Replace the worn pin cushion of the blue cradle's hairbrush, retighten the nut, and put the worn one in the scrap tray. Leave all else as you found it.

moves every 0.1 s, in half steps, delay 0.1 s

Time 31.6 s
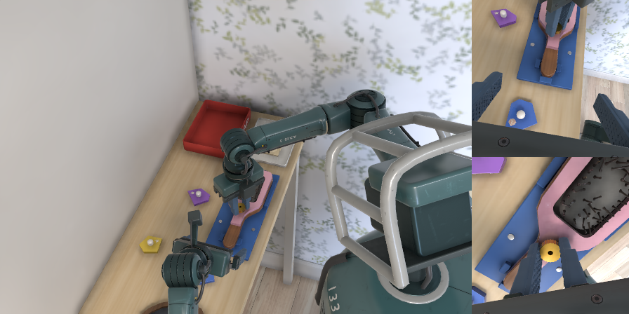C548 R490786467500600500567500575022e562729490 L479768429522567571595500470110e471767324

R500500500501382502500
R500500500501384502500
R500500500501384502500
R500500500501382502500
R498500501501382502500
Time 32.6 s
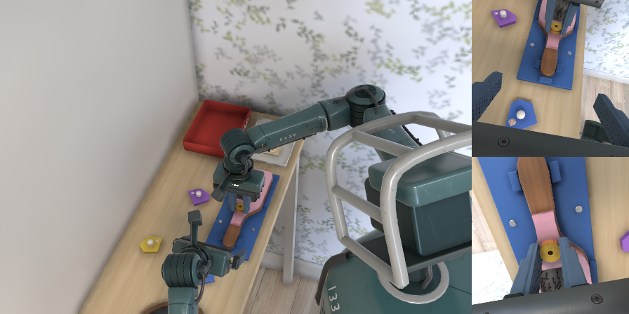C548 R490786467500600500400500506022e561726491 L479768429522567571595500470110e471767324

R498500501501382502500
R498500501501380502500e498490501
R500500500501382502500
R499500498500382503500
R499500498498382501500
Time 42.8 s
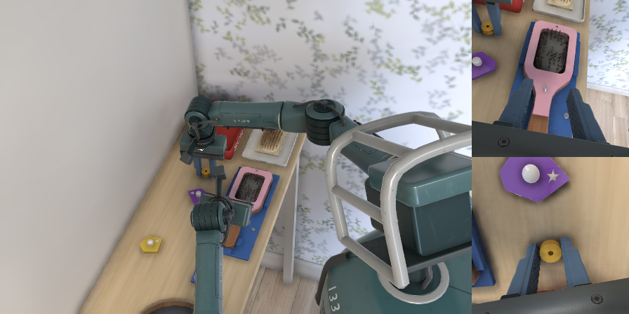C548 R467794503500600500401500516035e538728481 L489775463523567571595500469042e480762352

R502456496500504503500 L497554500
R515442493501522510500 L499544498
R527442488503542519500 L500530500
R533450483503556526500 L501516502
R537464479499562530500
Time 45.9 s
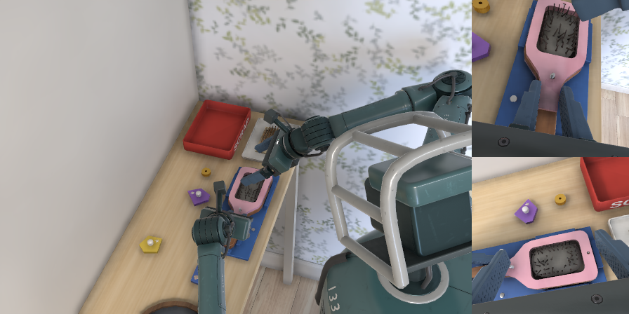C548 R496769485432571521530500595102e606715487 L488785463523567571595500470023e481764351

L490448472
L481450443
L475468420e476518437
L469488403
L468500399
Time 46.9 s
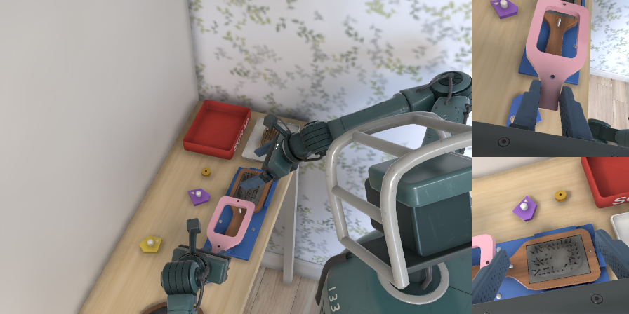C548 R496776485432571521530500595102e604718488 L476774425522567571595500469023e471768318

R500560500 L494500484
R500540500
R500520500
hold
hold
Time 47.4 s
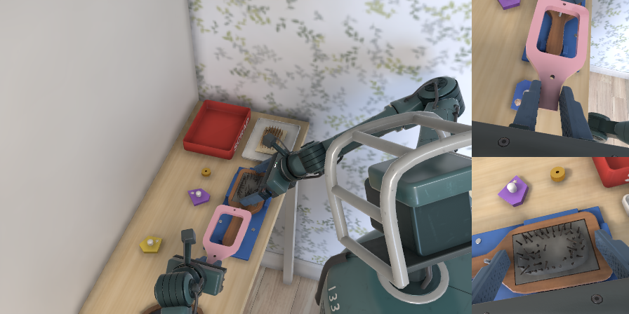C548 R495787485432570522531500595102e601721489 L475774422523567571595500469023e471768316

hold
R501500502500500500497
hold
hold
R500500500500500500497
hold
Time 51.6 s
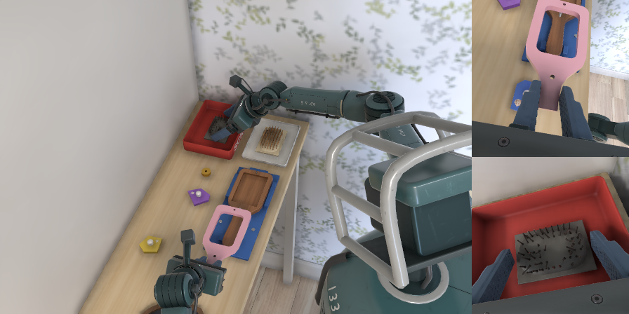C548 R474790542433570522531500595101e573732491 L475774422523567571595500469023e471768316

hold
hold
R500486500
R502462499
R525446492
R564446480
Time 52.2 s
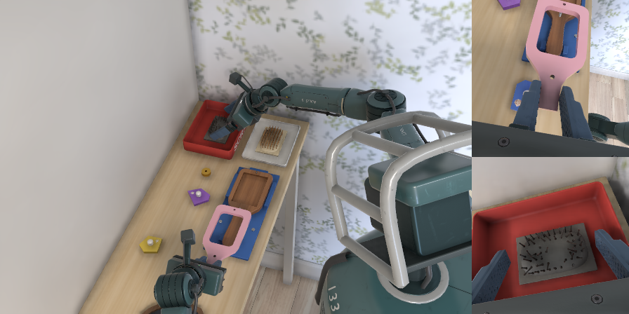C548 R475784542433570522531500595102e577728492 L475774422523567571595500469023e471768316

R597454469
R610470463
R606480464
R592486470
R572490477
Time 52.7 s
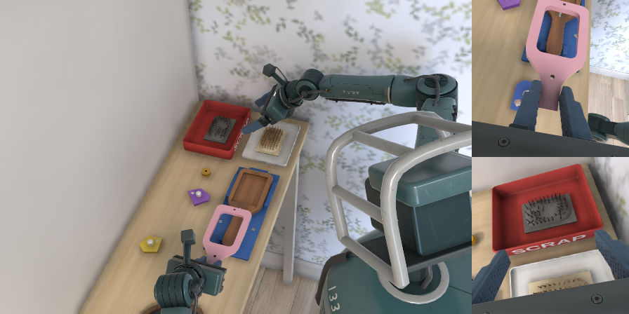C548 R501775534433570523532500595102e605716488 L475774422523567571595500469023e471768316

R553492482
R531496490
hold
hold
R500500500
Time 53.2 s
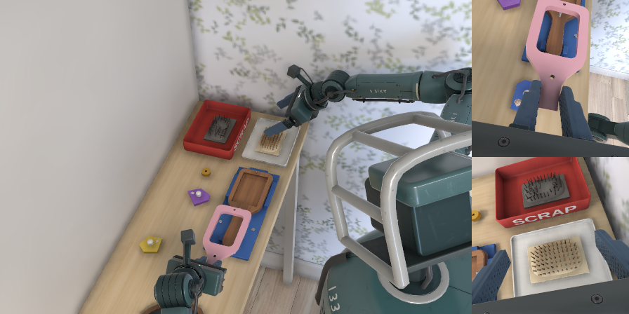C548 R511774530433570522531500595102e612711485 L475774422523567571595500469023e471768316

hold
R500506500
R497520500
R496536498502498499500
R497548497
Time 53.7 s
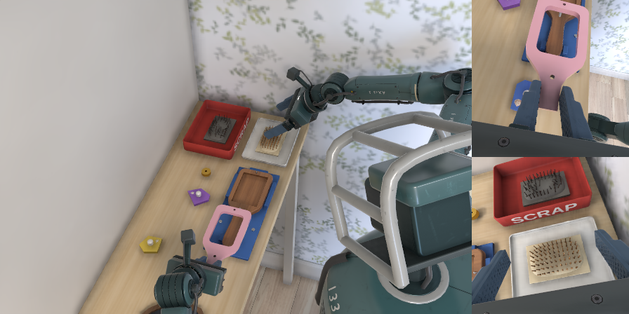C548 R511778530433571522531500595102e611712485 L475774422523567571595500469023e471768316

R497552497500498500500
R499548498
R498538501
R500526500
R500516500
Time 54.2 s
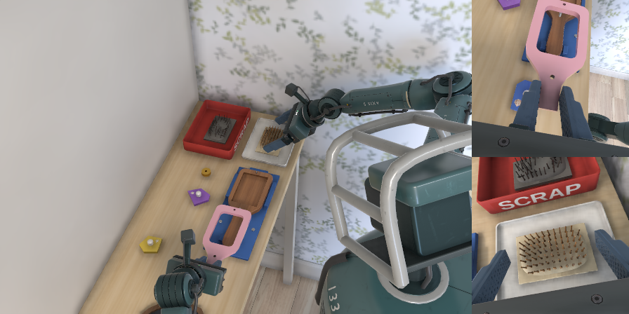C548 R510789530433571521530500595102e607716487 L475774422523567571595500469023e471768316

R500506500
hold
hold
R500500500500500500497
hold
R500500500500500500497
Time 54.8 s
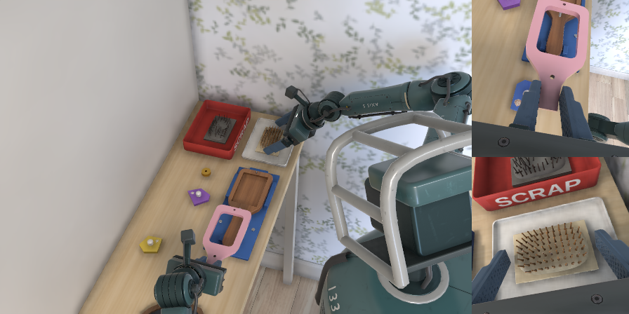C548 R510790530432571521530500595099e607716487 L475774422523567571595500469023e471768316

hold
R500500500500500500497
hold
R500500500500500500497
hold
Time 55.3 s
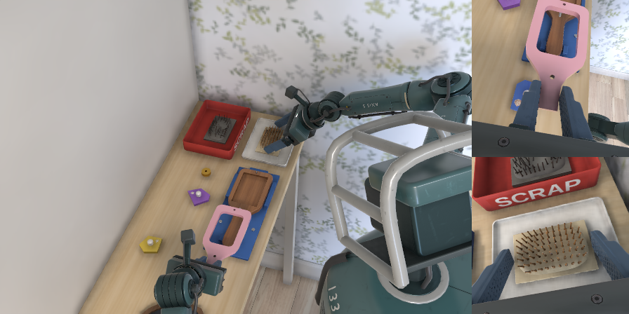C548 R510790530432571521530500595090e607716487 L475774422523567571595500469023e471768316

R500500500500500500497
hold
R500500500500500500497
hold
R500500500500500500497
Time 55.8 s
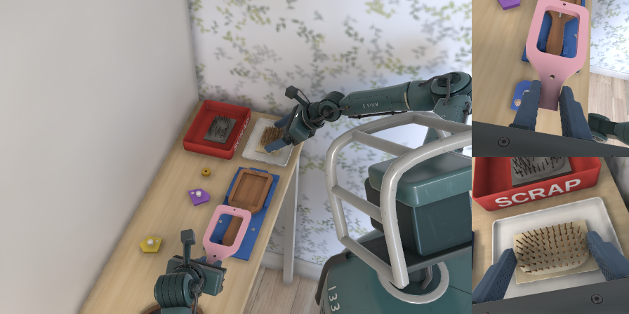C548 R510790530432571521530500595084e607716487 L475774422523567571595500469023e471768316

hold
R499486498
R500462497500500500497
R492446475
R479442440
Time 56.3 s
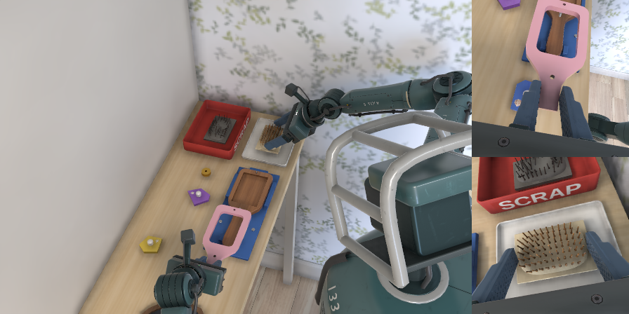C548 R510785529433571521530500595081e609714486 L475774422523567571595500469023e471768316

R469454409500500500497
R463476393
R461494387
R458502384
R461508394497500500497
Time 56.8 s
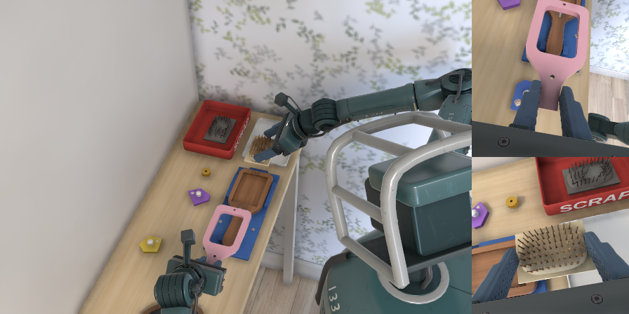C548 R501777502433571522530499595079e608714487 L475774422523567571595500469023e471768316

R467514410
R477522438
R490530469
R498528491
hold
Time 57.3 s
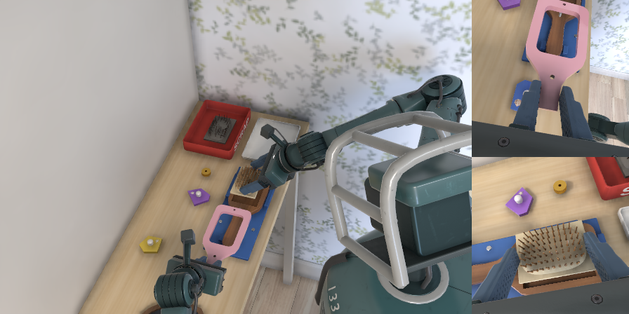C548 R495782485433571521530500595078e602720489 L475774422523567571595500469023e471768316

R500502500
hold
R500500500500500500497
R503502500
R506504501
R507506499
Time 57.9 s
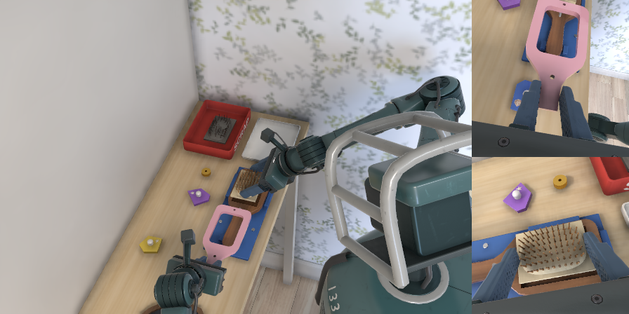C548 R495783485433571521530500595077e602720489 L475774422523567571595500469023e471768316

R504508499
R502508499
R500508500
R500508500
R500508500
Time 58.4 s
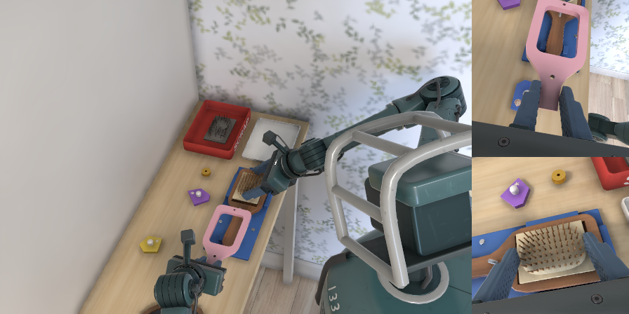C548 R496786485433571521530500595076e602720489 L475774422523567571595500469023e471768316

R500508500
R500508500
R500508500
hold
hold
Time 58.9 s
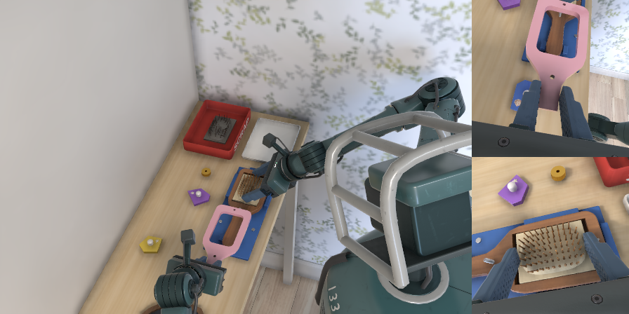C548 R496787485432571521530500595077e601721489 L475774422523567571595500469023e471768316

R500502500500500500517
hold
hold
hold
R501494502
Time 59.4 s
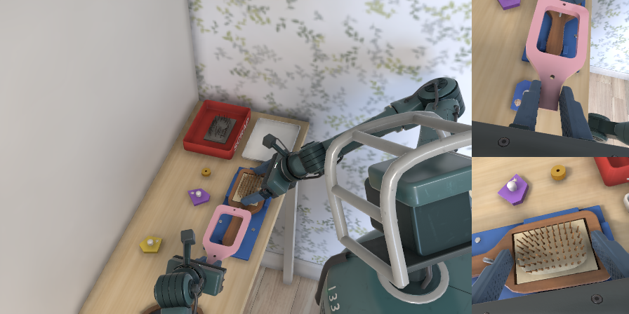C548 R496787485432571521530500595094e601721489 L475774422523567571595500469023e471768316

R500474500
R495460504503494495500
R481468511516478482500
R467484520527462467500
R460494520529450460500 L500500500
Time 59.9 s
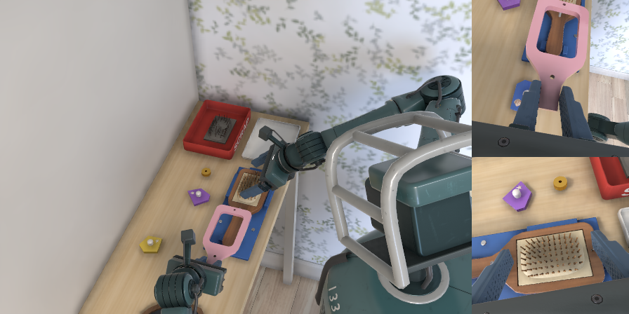C548 R493781487437575520518490598094e597721490 L475774422523567571595500469023e471768316

R461498522526446460500
R461500522525442461500
R461502522523440462500
R461506525521438462500
R459508526517436465500e412502498 L501500507
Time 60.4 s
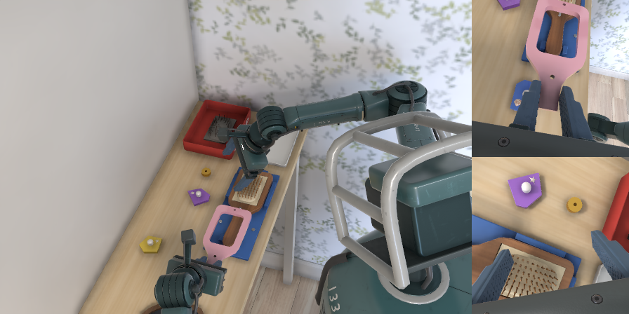C548 R482780493461591511459472587094e576726492 L475774422523567571595500469023e471768316

R461508525513436466500e411494493 L508500525
R462506524510436468500e410498486 L515500550
R461504522506434469500e404498478 L525498580
R464508522503436472500 L532498601
R468510521501444476500 L536500608
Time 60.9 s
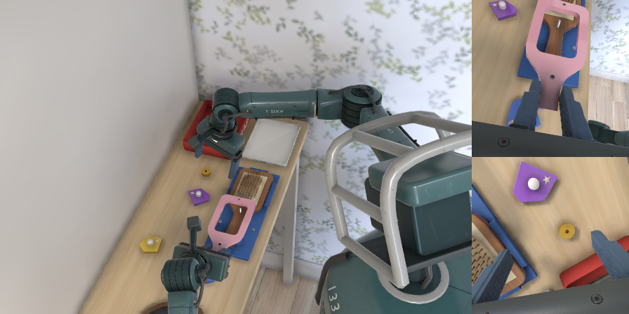C548 R471782499488599503410488543094e550725488 L480774436523567571595499469023e473767331

R476512518499456480500 L534500607
R485520510498474488500 L531504597501500502500
R495524504499488496500 L526512578
R500516503 L517520548
L505522522
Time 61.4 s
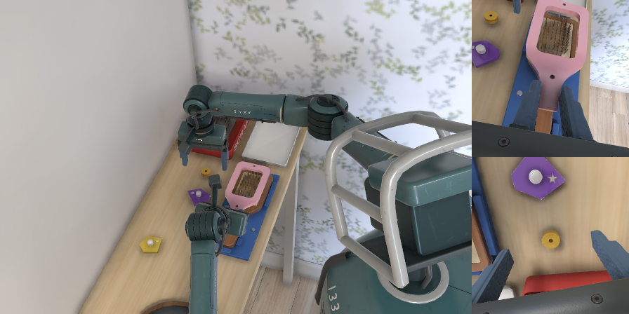C548 R467786502500600499401500515094e539726482 L488777462523567571595500469023e479761351

L501516507
hold
hold
hold
R500502500500500500460
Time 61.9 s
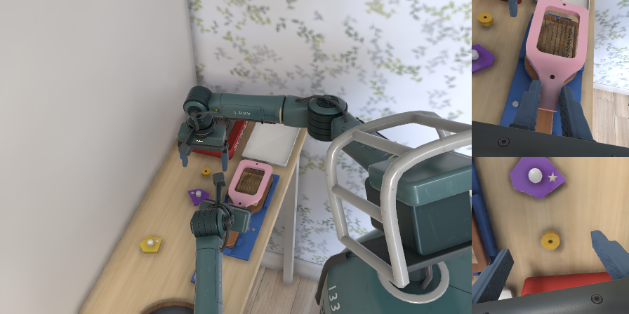C548 R467786502500600500401500515093e539726482 L489779463523567571595500469023e480762352

R500506500500500500460 L500502500
R500510500500500500460
R501512502500500500460 L500506503
R501512502 L498508501
R500510500 L500510500
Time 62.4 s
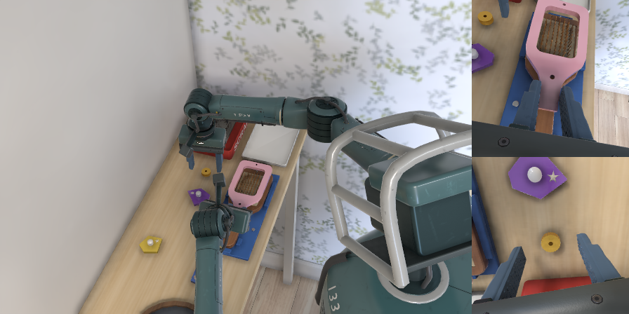C548 R467789503500600500401500515053e539727482 L488780463523567571595500469023e480762352

R500510500 L500510500
R500510500 L500508500
R501512502 L502508499
R500512503 L500510500
R498512501 L500510500
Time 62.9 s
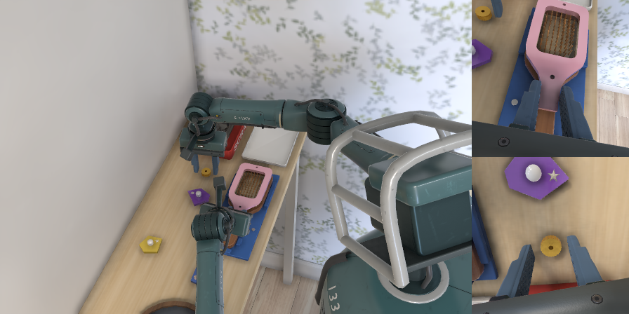C548 R467792503500600500401500515040e539728482 L488783463523567571595500469023e480763351

R500512500 L500510500
R500510500 L500510500
L500510500
L500508500e507508499
L500504500
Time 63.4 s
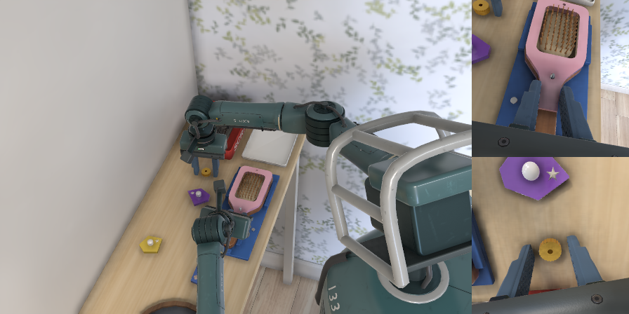C548 R467794503500600500401500515040e538729481 L488785463523567571595500469023e481764351

hold
hold
R500500500500500500460 L500500500500500500522
hold
hold
hold
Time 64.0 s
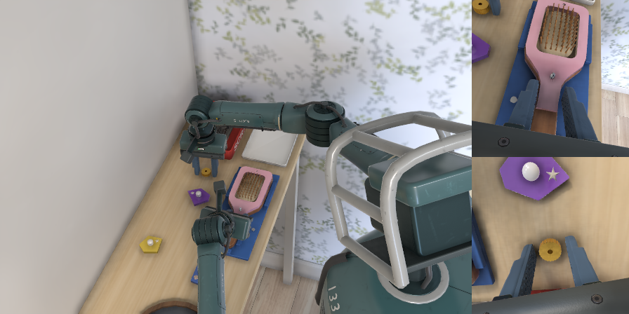C548 R467794503500600500401500515027e538729481 L488786463523567571595500469039e482765351

hold
hold
hold
R502486499 L499490496
R502464499500498500500 L497472487
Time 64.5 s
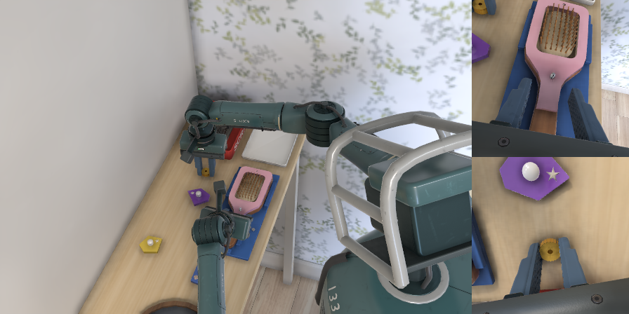C548 R467793503500600500401500515021e539729481 L488785463523567571595500469045e481764351

R507448486500482500500 L488458463
R517446467500456500500 L476456431
R527456454501436502500 L470456408
R531472446500424500500 L471454402
R532486445500420500500 L473458411e475504432
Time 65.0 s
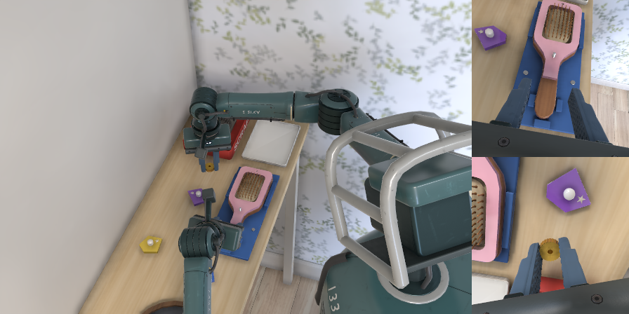C548 R472781493500600500405500470021e548724487 L482772444522567571595501470045e473765335

R532494445500420500500 L477464425
R531498443500420500500 L481472443
R531500443500420500500 L487480459
R532500442500420500500 L492490475
R532500445500420500500
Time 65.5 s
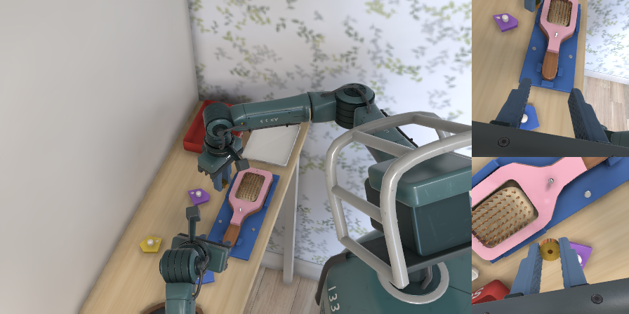C548 R482780476499600500459500409021e556724490 L477766429523567571595500469045e469765324

R529502450500426500500
R524502457500440500500
R519504466500456500500
R512506480500470500500
R505506491499484498500
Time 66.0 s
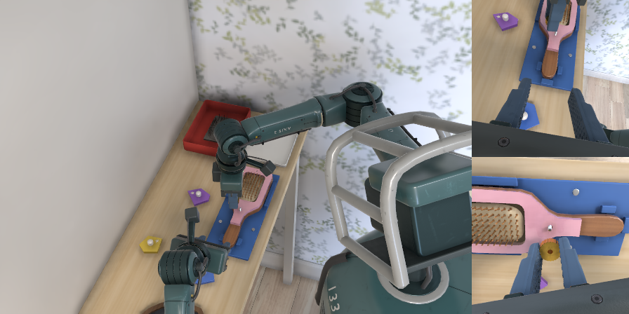C548 R487781467499600500502500400021e559724490 L478766429523567571595500469045e469765324

hold
hold
hold
R503500500
R506502501
R508502501
